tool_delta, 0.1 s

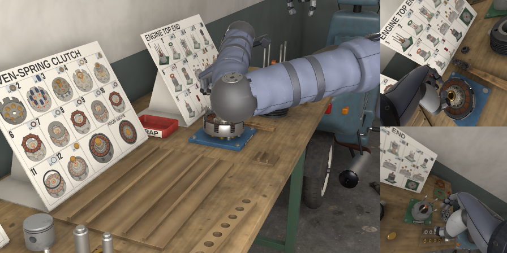R 374 239 1625, 0 100 0, -70 0 71, 54, tips 15 12 125, 24 81 126, 6 82 125, -10 40 66, -22 39 59. L 83 434 1250, 4 100 -7, 58 -8 -81, 7, tips 18 -31 106, 18 -63 108, 7 -44 74, -10 -40 65, -22 -39 60. Base. Camera 532, 0 37 93, 100 0 0

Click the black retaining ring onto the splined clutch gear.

R500500500t500500500i500500500m500500500r500500499l500500500 L501513494507500500501t500501500i500500501m500500500r500500500l500500500 B500500500
